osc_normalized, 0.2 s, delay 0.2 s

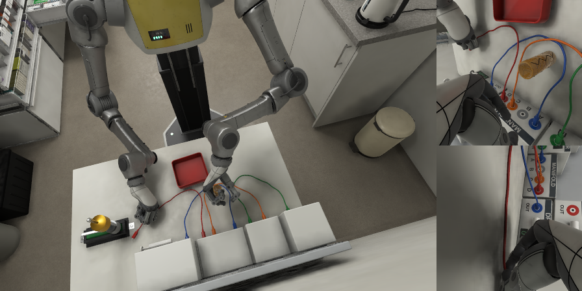R 654 -287 888, 62 -53 -58, 68 73 6, 0, tips 18 44 123, 20 58 125, 7 47 80, -11 44 72. L 697 42 1019, 79 29 -53, 0 87 48, 9, tips 17 -33 122, 18 -70 124, 7 -47 80, -11 -43 71. Base. Camera 870 1 1811, -44 7 -90, 25 97 -5

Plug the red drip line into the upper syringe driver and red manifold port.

[-0.029, 0.104, 0.002, -0.001, 0.000, 0.068, 1.00, 0.000, 0.036, -0.024, 0.003, -0.036, -0.024, 0.001, 0.001, -0.018, 0.000, 0.000, -0.016, 0.000, 0.000, 0.000, 0.000, 0.000, 0.000, 0.82, 0.000, 0.000, 0.000, 0.000, 0.000, 0.000, 0.000, 0.000, 0.000, 0.000, 0.000, 0.000, 0.000, 0.000, 0.000]
